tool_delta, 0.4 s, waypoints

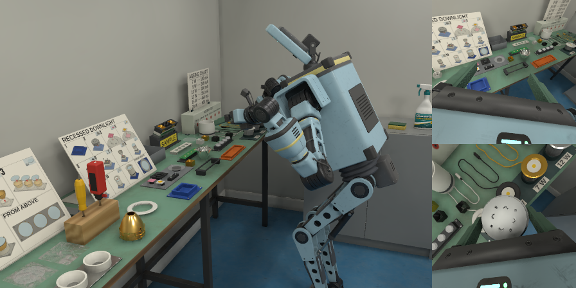R 244 511 2269, -29 84 46, 85 0 53, 95. L 40 366 1469, -59 38 71, 80 20 56, 110. Base. Camera 647, -1 29 96, 100 3 0

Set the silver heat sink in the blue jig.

R500499499500500500490 L499499500500500500500 B495544513
